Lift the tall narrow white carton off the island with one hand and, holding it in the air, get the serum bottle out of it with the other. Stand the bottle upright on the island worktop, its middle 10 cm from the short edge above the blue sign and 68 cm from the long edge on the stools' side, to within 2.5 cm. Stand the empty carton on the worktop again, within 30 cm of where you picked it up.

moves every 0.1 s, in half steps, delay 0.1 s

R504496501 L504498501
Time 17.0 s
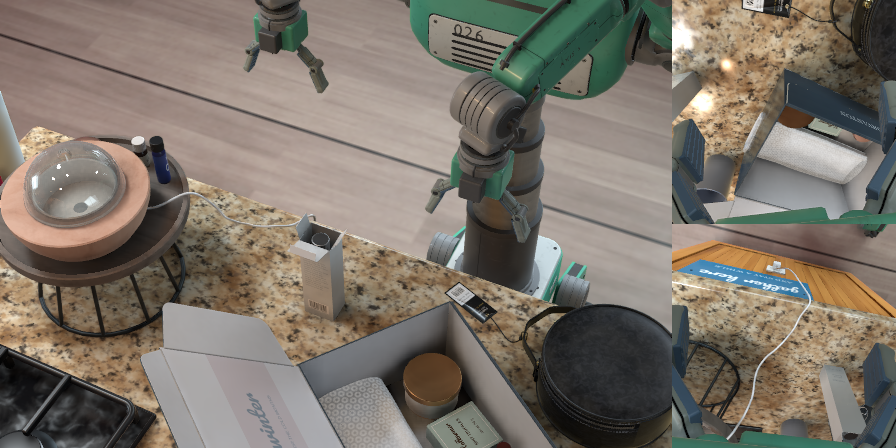C547 R464781596500600500590500456116e429726673 L535775506500600500589500455116e598705562

Le505508483
Le521514465
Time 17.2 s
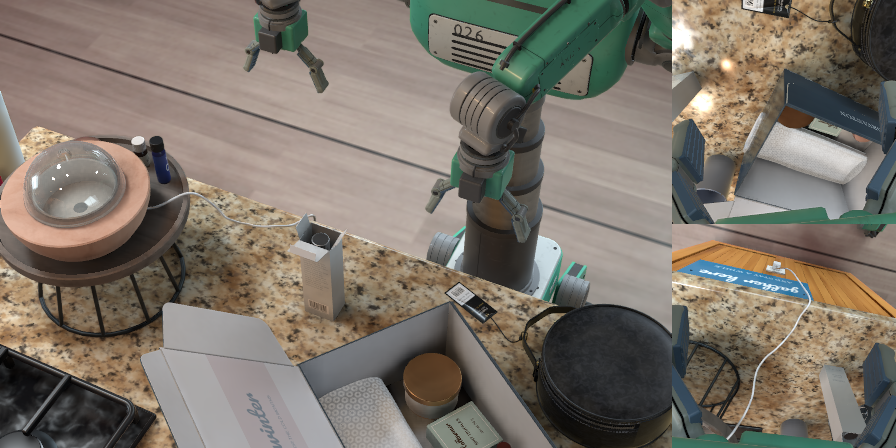C547 R464781596500600500590500456116e429726673 L535775506500600500589500455116e598705562

R503498500 Le532518451
Le535524445
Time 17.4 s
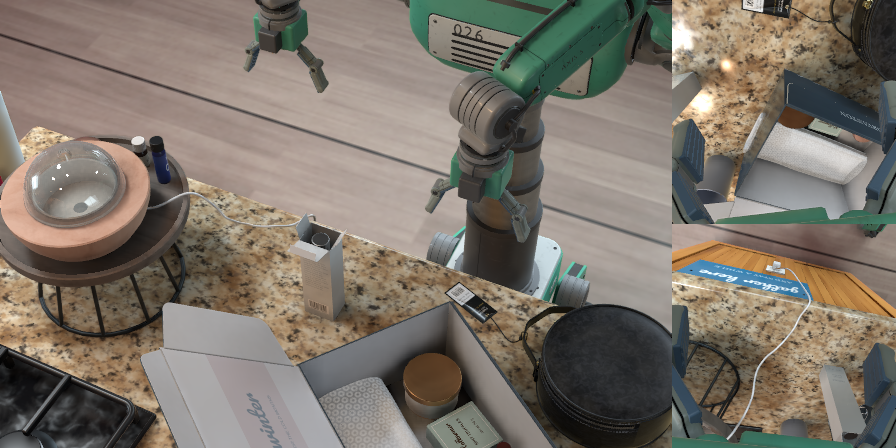C547 R464781596500600500590500456116e429725673 L535775506500600500589500455116e601705559

Le532528446
L503498503e529534446
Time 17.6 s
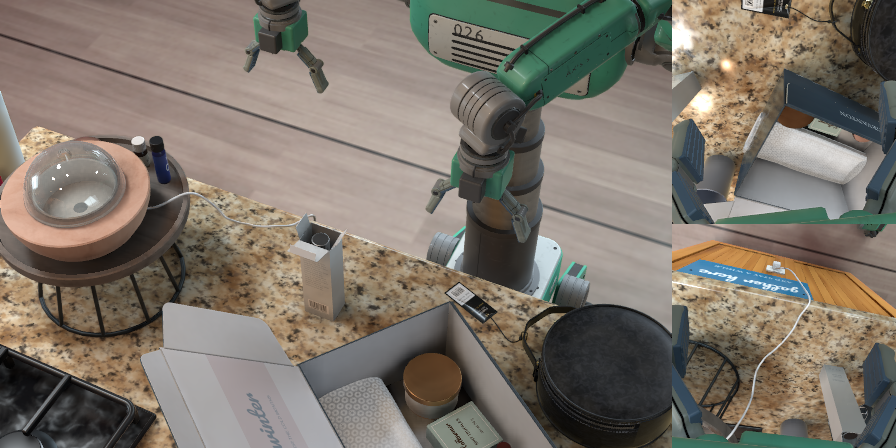C547 R464781596500600500590500456116e429725673 L535775506500600500589500455116e605707554

Le525538447
R503496503 Le522542448
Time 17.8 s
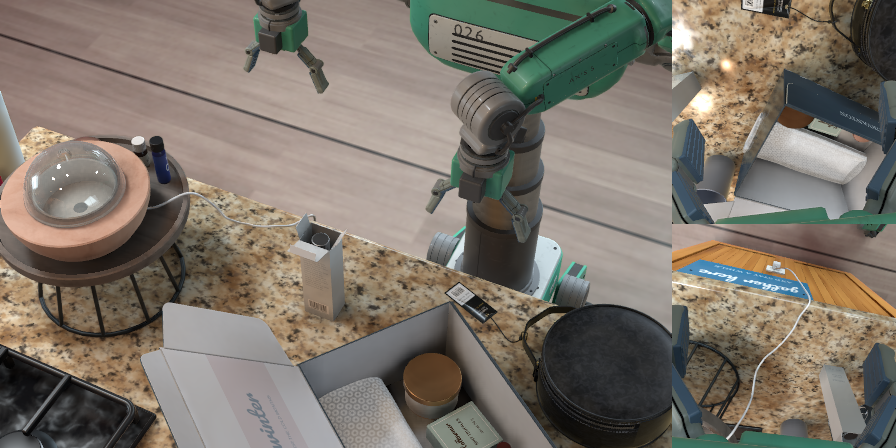C547 R464781596500600500590500456116e429726673 L535775506500600500589500455116e609710549

Le518546449
Le515548452
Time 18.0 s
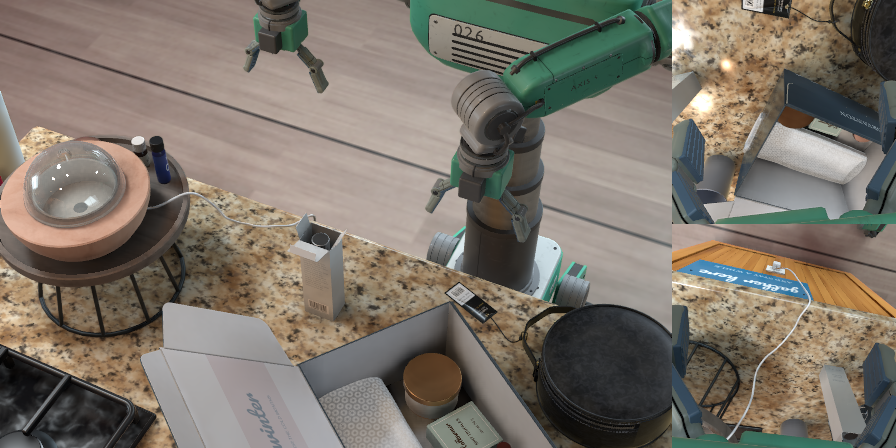C547 R464781596500600500590500456116e429726673 L535775506500600500590500455116e612713544

Le511552454
Le507554456
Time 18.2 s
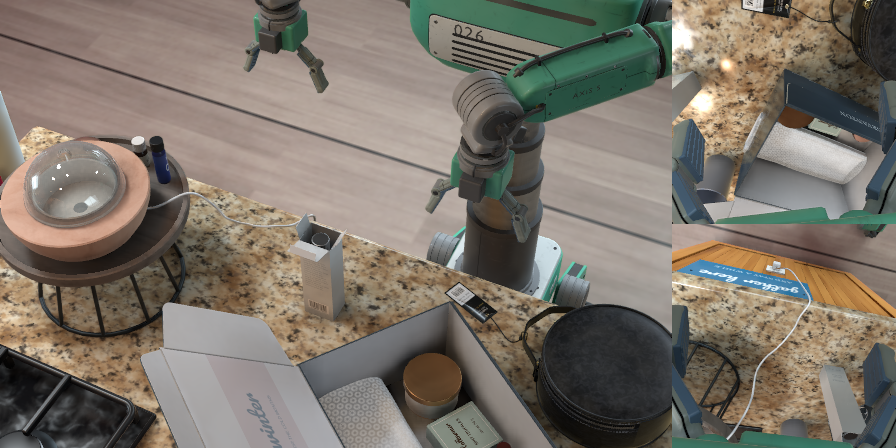C547 R464781596500600500590500456116e429726673 L535775506500600500590500455116e614718539

Le505558459
Le500560460
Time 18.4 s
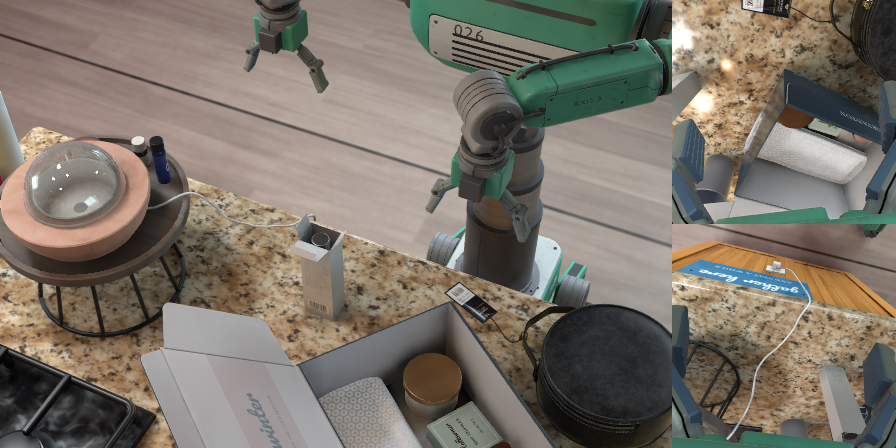C547 R464781596500600500590500456116e429726673 L535775506500600500590500455116e616723534

Le496560465
L500496503e493554472
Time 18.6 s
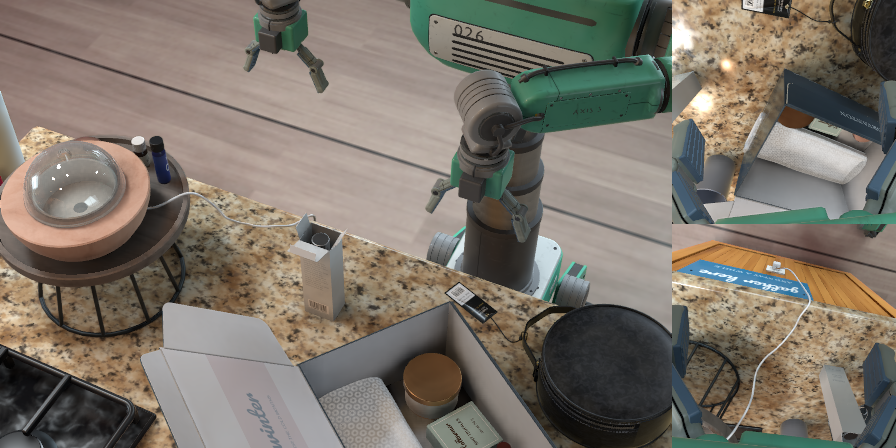C547 R464781596500600500590500456116e429726673 L535775506500600500590500456116e617729530

R503498500499500499500 L492496509497498500500
R500496497497502495500 L478494516493494502500
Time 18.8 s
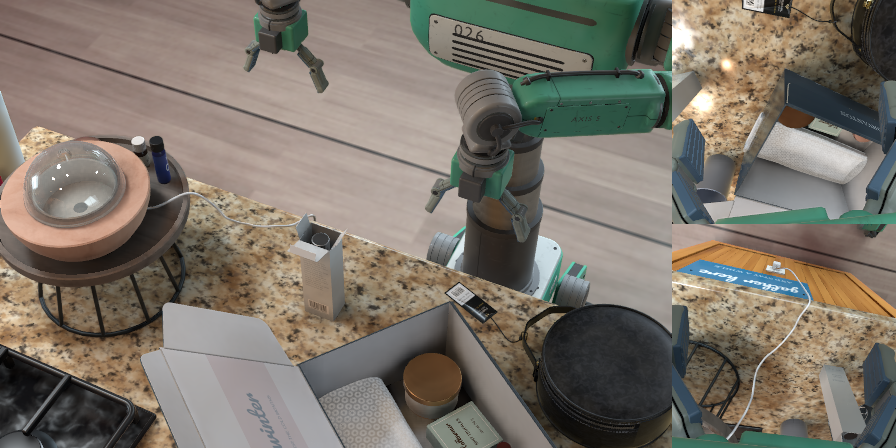C547 R464781596500600500590500456116e429726673 L535775506500600500590500456116e617734527

R497494495492504488500 L455492530486488507500
R495494493488506484500 L432490541482484508500
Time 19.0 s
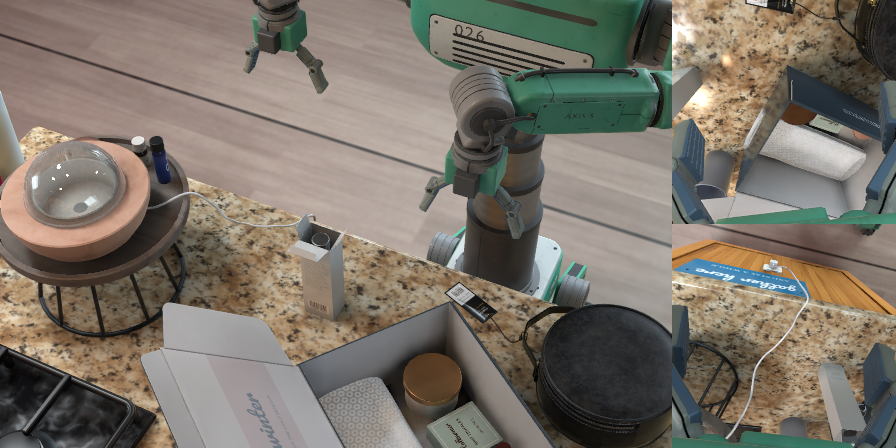C547 R464781595503600499589497455116e429726674 L532775508499600497591499458116e615734527

R494494489486506480500 L415490551476478509500
R492494488486508477500 L407492557472476510500e423478544
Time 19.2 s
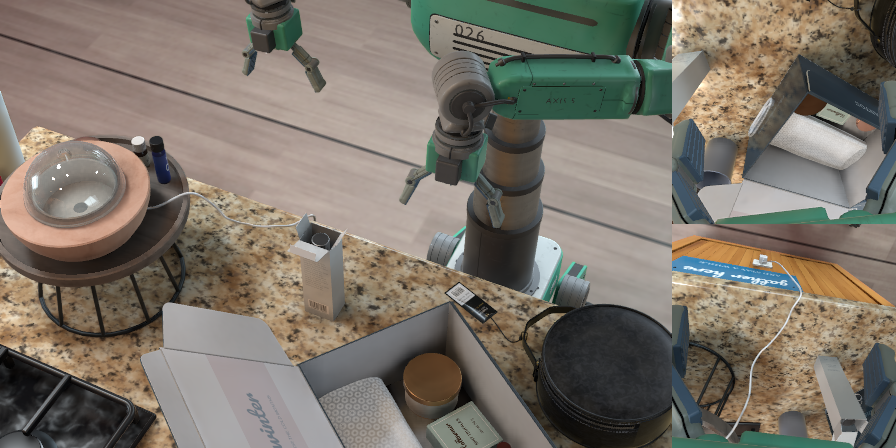C547 R463781594509599494588489453116e427729676 L524774512497599490593499464116e611732530

R492492485484508475500 L407496557469476510500e419482549
R495492485483508477500 L413502554467478511500e417486555
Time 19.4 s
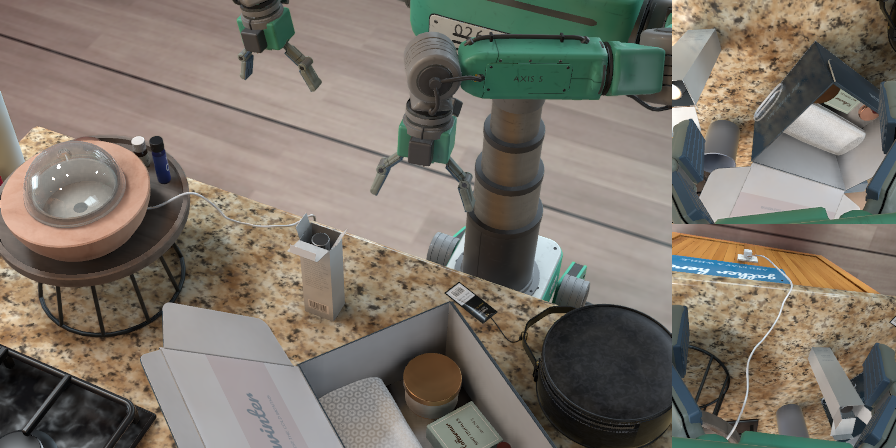C547 R462781593517598489585479452116e425733678 L514774518495598479596499473116e603729535

R496490483483508477500 L417506552465482509500e416488562
R495492485484506475500 L422514549464486508500e419496564
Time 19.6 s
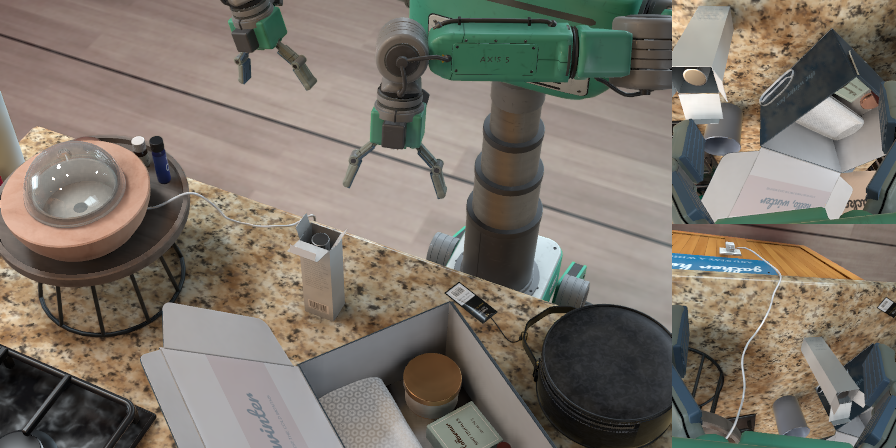C547 R461780591525595482582469451116e424736681 L504774523494594467598499481116e595727540

R495492485484506475500 L431522545461490508500e421506559
R495492485484508475500 L440530541461494508500e430516552
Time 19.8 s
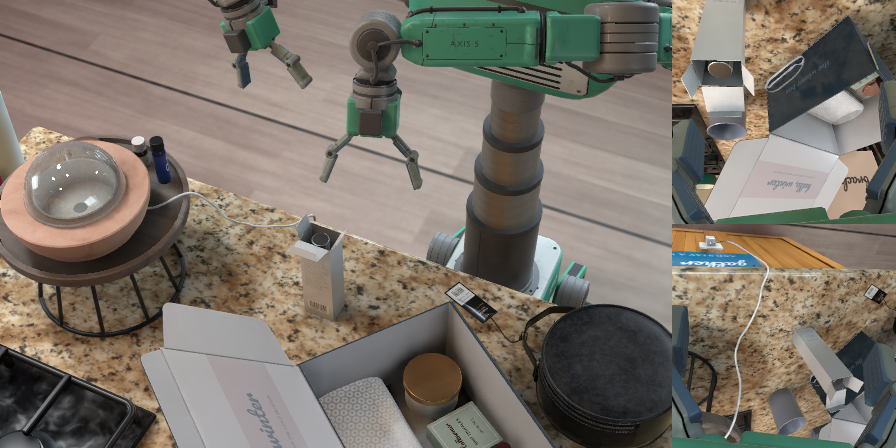C547 R460780589533591477577460451116e422740683 L496776528494589455599499485116e587726547

R495492485483508477500 L453538535461502508500e442516547
R495492485483508477500 L462546531461508508500e450514544
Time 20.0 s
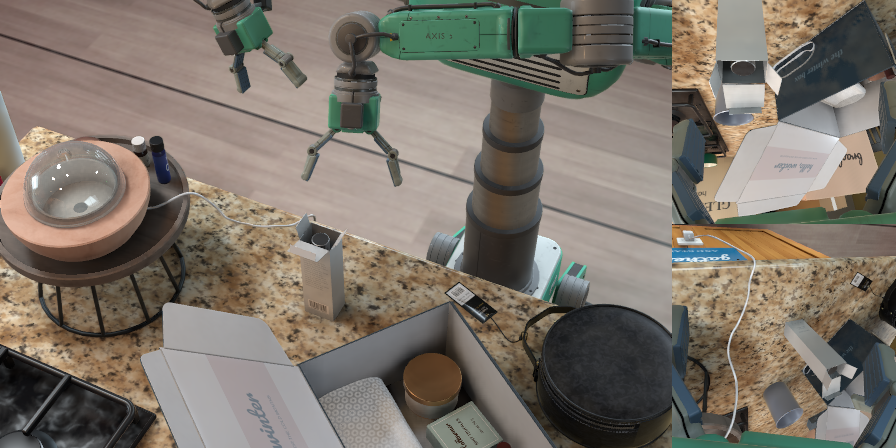C547 R459779588540587471572450451116e421744685 L489780532493582443599500487116e580727552

R495490485484508475500 L472552526462512509500e462512533
R495490485486508477500 L483556519465516509500e471524515
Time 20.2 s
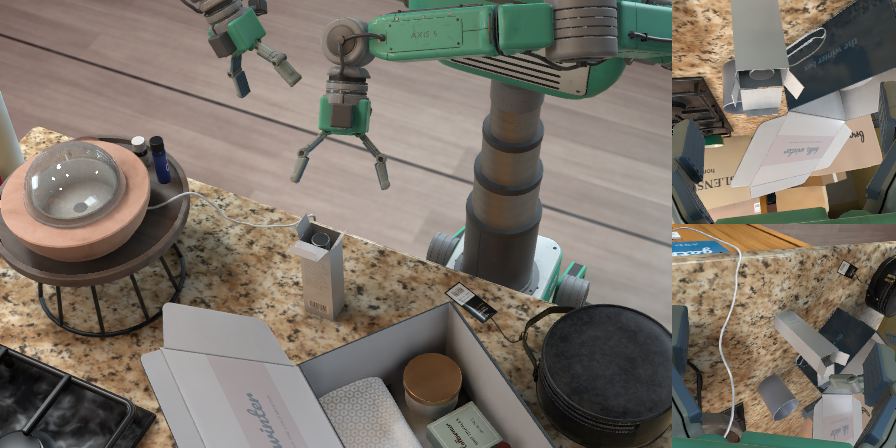C547 R458779586546581465566442453116e420748687 L485785535489573432599500484116e575728557

R496492486487506481500 L494558513466520508500e481530497
R499494489489504485500 L503564508468524509500e484528494
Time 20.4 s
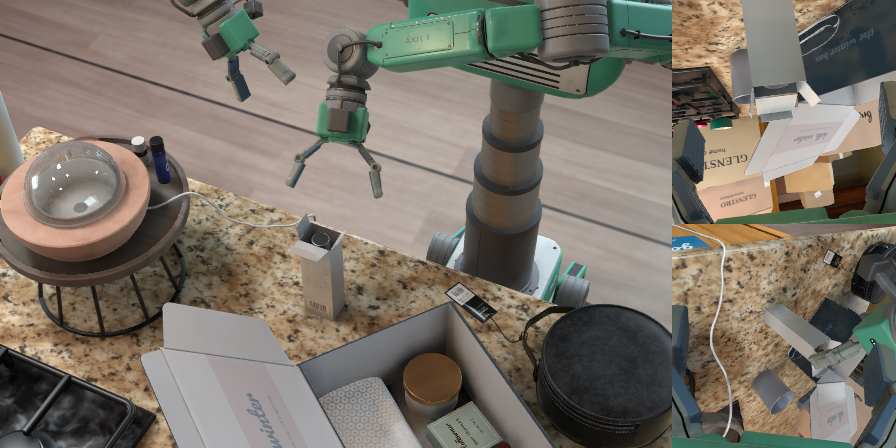C547 R457778585552575460560434454116e420751689 L483791537482563425598501478116e573729558

R501494493492502491500 L510564504469526510500e488528489
R501496499497502495500 L516566503472526510500e491542476
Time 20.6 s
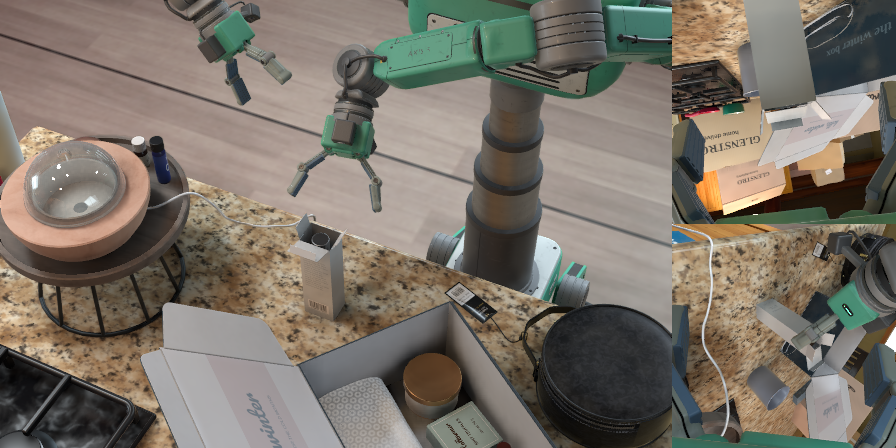C547 R457778583555571456556430456116e419753690 L483798538474554420595501469116e572732557

L517558502476522509500e495554466
L514544499482518508500e498550469
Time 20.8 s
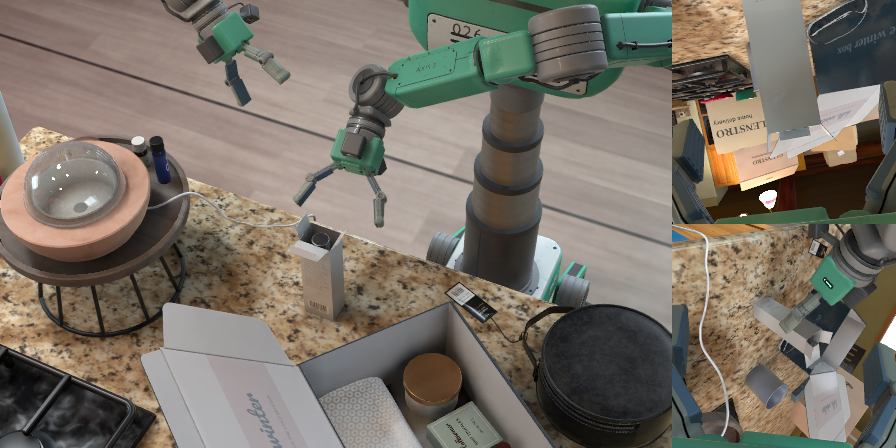C547 R457778583556570455554429456116e419754690 L485805538465545418592501461116e571735555

L510526498488510505500e497534482
L507512501493506502500
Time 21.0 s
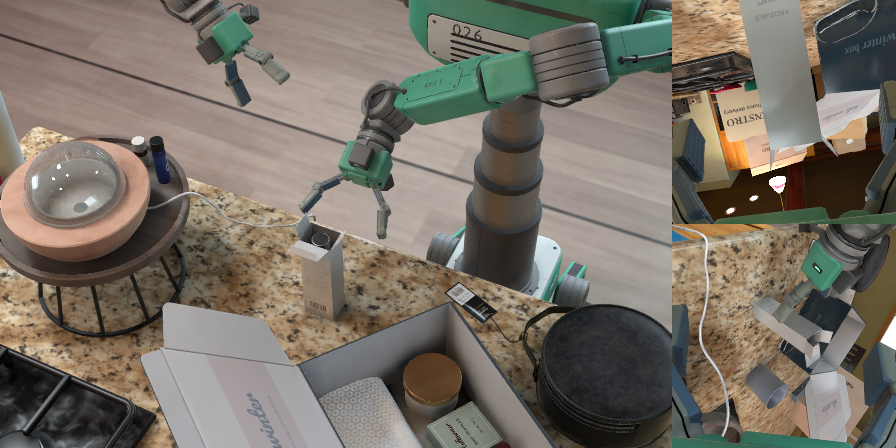C547 R457778583556570455554429456116e419754690 L486810538459539418590501456116e572740551

hold
hold
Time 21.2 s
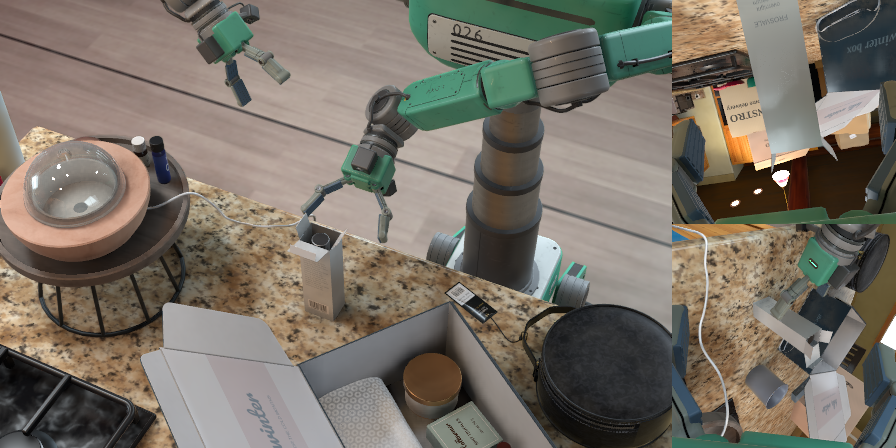C547 R457778583556570455554429456116e419754690 L486811538457537418589500454116e571741550

hold
hold
hold
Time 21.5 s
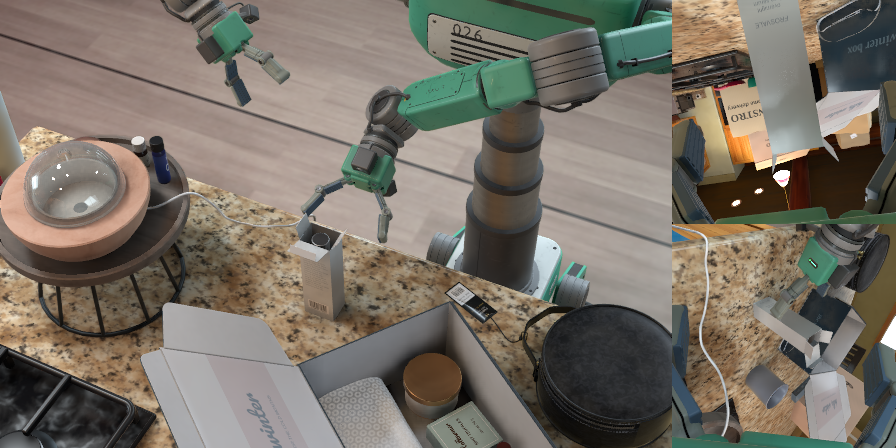C547 R457778583556570455554429456116e419754690 L486811538458537418589500454116e571741550

R504496501
R507494501 L506494500
hold
R506494502
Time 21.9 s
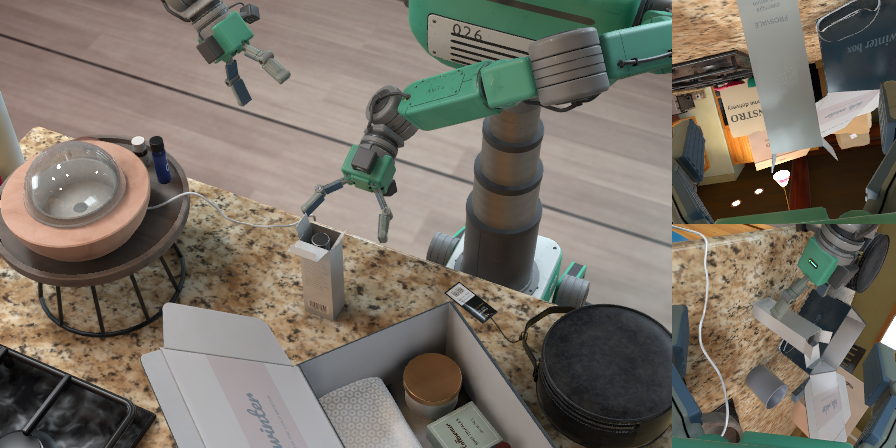C547 R457777583556570456554429456116e419754690 L486811538458537418589500454116e571741550

L504496501
hold
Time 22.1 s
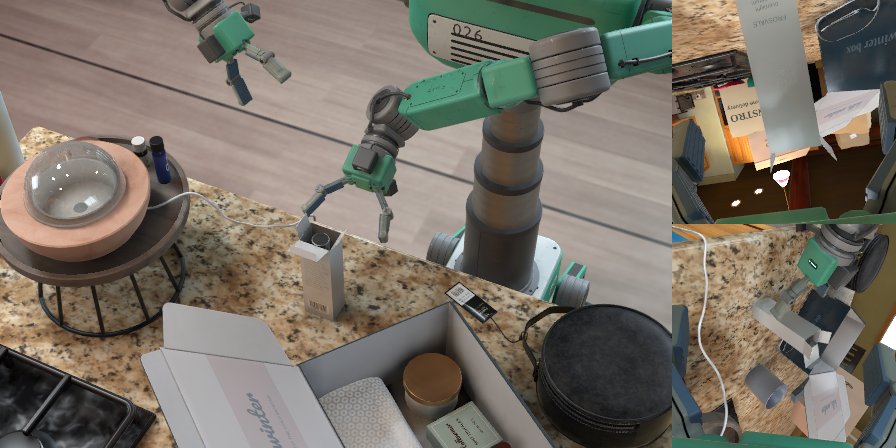C547 R457777583556570456554429456116e419754690 L486811538458538418589500454116e572741550

L504496501500500500473
L501500496
L496502489
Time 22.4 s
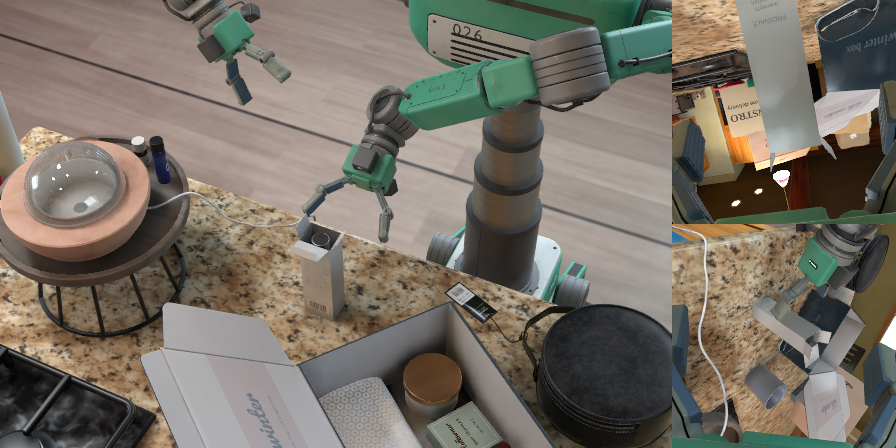C547 R457777583556570455554429456116e419754690 L486811538458538418589500454116e572741550

L488508474
L480514459
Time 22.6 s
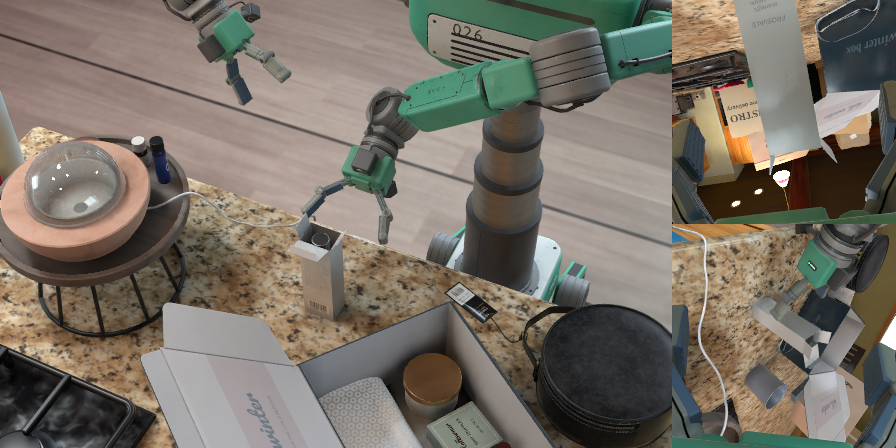C547 R457777583556570455554429456116e419754690 L486811536458538417589500454116e572741550

L475522446
L472524441
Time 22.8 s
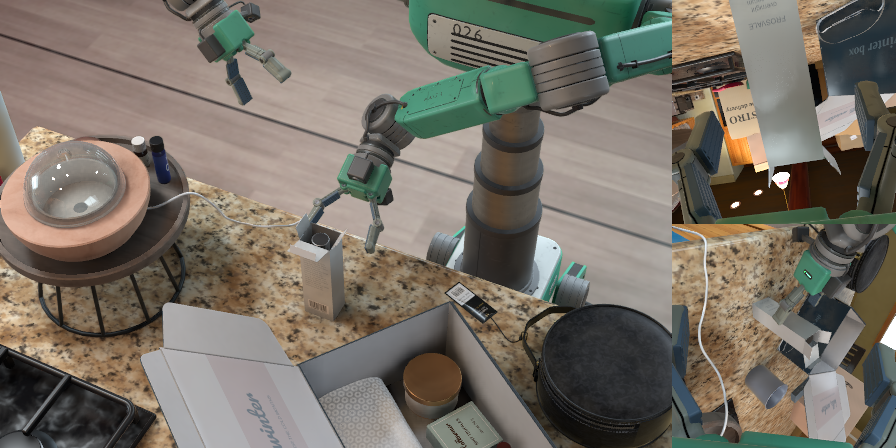C547 R457777583556570455554429456116e419754690 L484813532458538417589500455089e571743550

L477520448
L483514459499502501461
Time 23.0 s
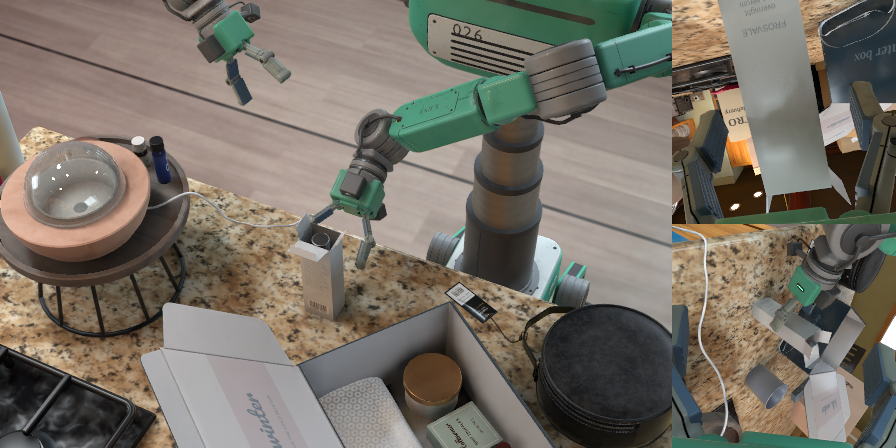C547 R457777583556570455554429456116e419754690 L481816526458538417589500455089e570747549

L490508475e495526493
L496502489
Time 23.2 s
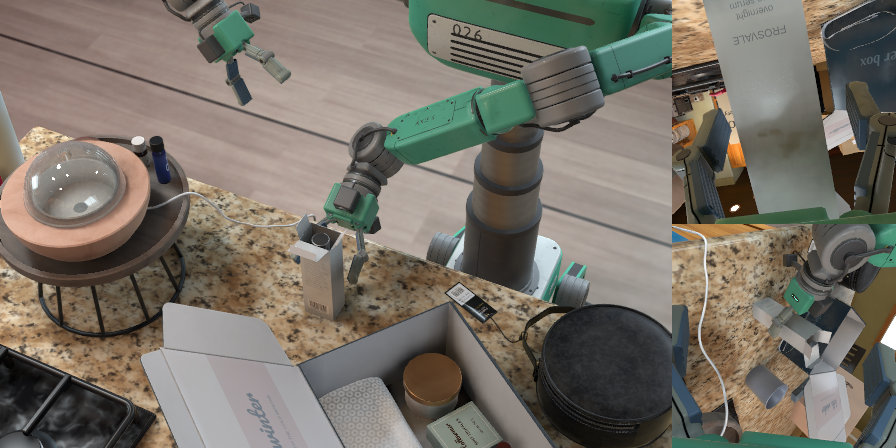C547 R457777583556570456554429456116e419754690 L478818521458537417589500454076e570749548

L501498499501500501500
hold
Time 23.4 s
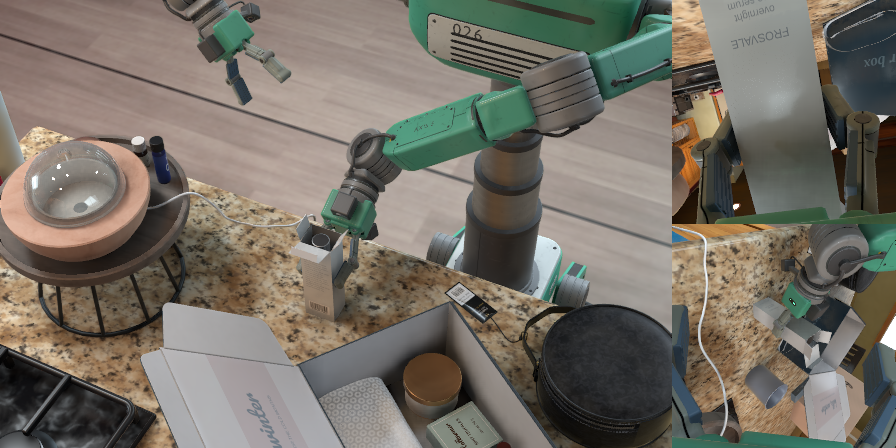C547 R457777583556570455554429456116e419754690 L477818520457537417589500454052e570751547

L503498500500500500497
hold
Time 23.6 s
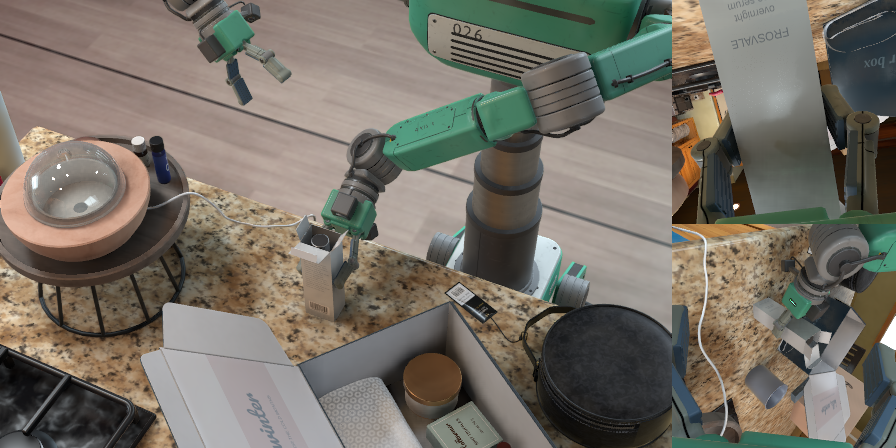C547 R457777583556570455554429456116e419754690 L477818520457537418589500454052e570751547

hold
R504498498499500499500 L503492500
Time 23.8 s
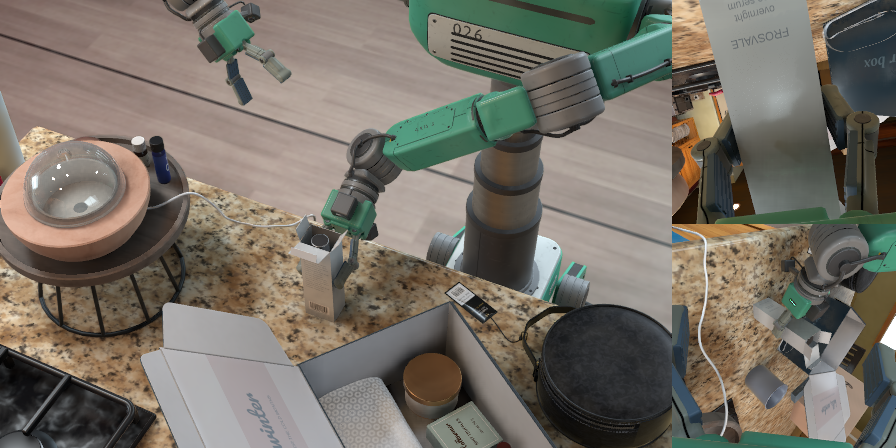C547 R457777583556570455554429456116e419754690 L477818520457537418589500454052e570751547

R505498497497500497500 L504484501
R507498493494502495500 L504464501499500499500
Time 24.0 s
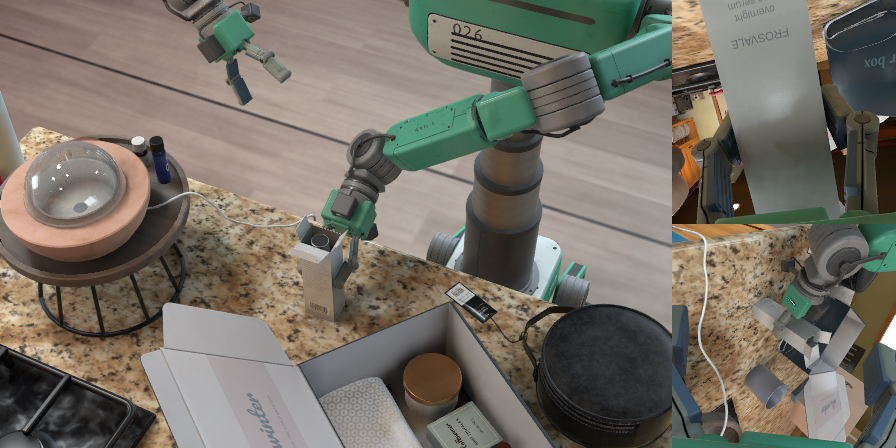C547 R457777583556570455554428456116e419754690 L477818520457537418589500454052e570751547

R508496491491502492500 L507446504495500493500
R511496488491502489500 L510428504491502486500
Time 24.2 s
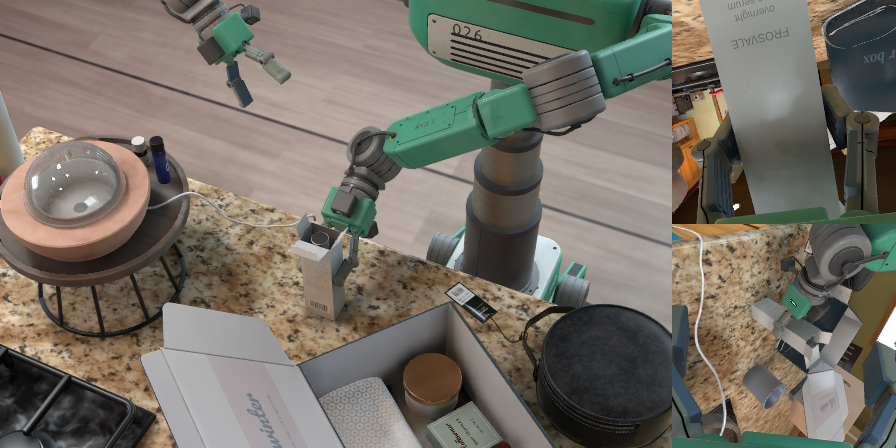C547 R457777582557568454553427457116e419754690 L478816520457537418589499454052e571749547

R512498484489502488500 L513420506486504480500
R513498482488502487500 L517414505480504474500e509448524
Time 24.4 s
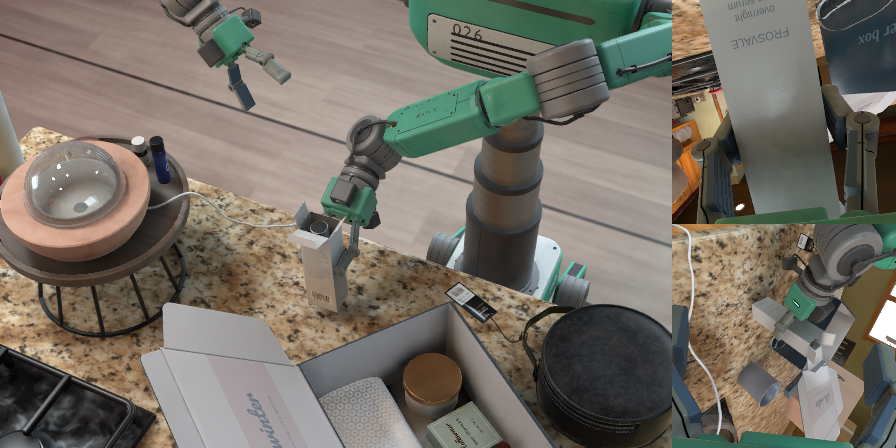C547 R458777581559564451550423459116e419755691 L478809520459537417588494453052e572744549

R513498482488502487500 L519414506478504470500e507452525
R512498484488502487500 L522420506477504469500
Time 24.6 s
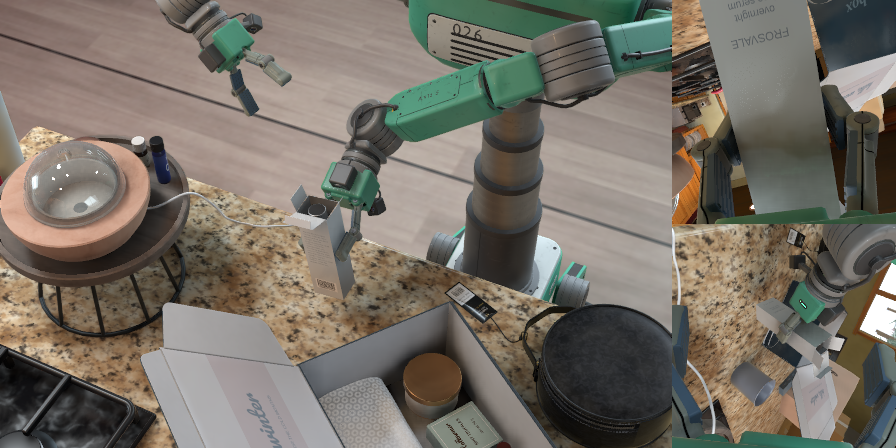C547 R459778579562559448546419462116e419756690 L480801521460535415586483453052e573737551

R510498482487504488500 L520428507475506468500
R510498482488504487500 L523442507475506468500
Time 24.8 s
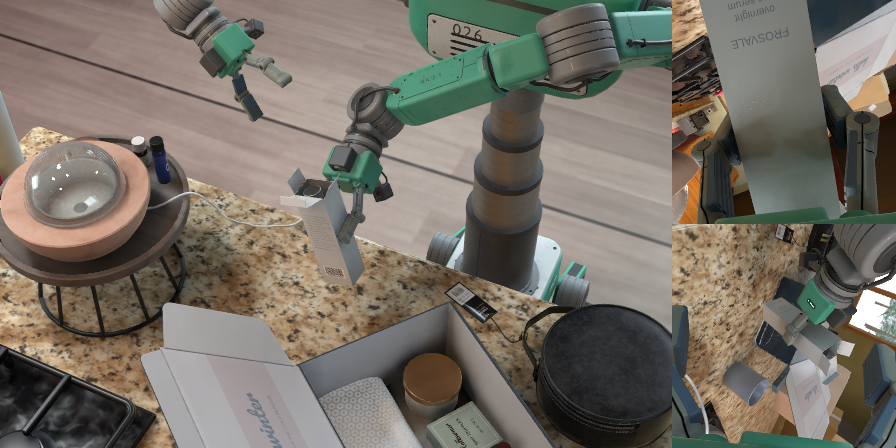C547 R460778577564554446541416465116e418757690 L481793521463532413583470453052e574732554

R512498484488502487500 L523450507475504468500e501478520
R513498482488502487500 L523458507475504468500e504492504
